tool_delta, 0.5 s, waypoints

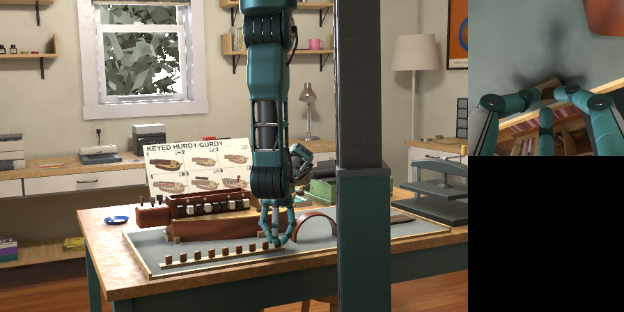R 107 457 1484, -6 98 -20, 77 -8 -63, 21, tips 0 -17 153, 18 10 153, -16 9 152. Base. Camera 503, 0 14 99, 100 3 0

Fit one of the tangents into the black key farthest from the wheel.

R499499500501500499491t500505500i501500499m508495500 B500500500
